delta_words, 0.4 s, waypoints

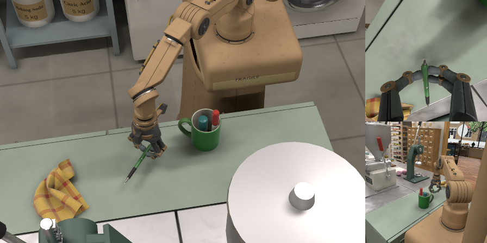R -106 1259 814, -1 100 -7, 88 -2 -48, 6, tips 0 -12 109, 10 8 109, -10 8 109. Camera 1295, -1 81 59, 100 1 0

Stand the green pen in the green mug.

R right 22 up 50 away 19 tipnear 5 cw 18 tipright 15 close 6t500506497i500497499m500496499
